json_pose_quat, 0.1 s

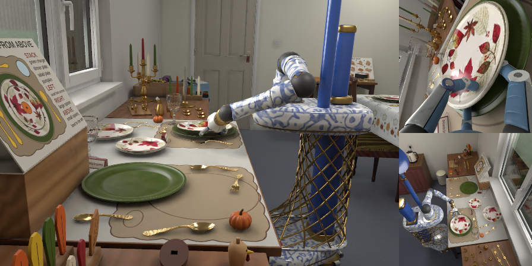R 415 -11 51, 24 -86 -44, -11 43 -90, 70, tips 0 19 127, 45 32 147, -45 32 145. Base. Camera 477 1662 457, -1 -97 -25, -100 0 2
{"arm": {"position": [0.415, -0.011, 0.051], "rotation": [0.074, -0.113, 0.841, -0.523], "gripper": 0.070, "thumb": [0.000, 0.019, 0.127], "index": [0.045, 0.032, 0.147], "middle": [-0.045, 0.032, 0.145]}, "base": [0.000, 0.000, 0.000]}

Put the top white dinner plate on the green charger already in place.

{"arm": {"position": [0.414, -0.011, 0.044], "rotation": [0.071, -0.115, 0.840, -0.525], "thumb": [0.000, 0.018, 0.127], "index": [0.046, 0.031, 0.147], "middle": [-0.046, 0.031, 0.145]}}
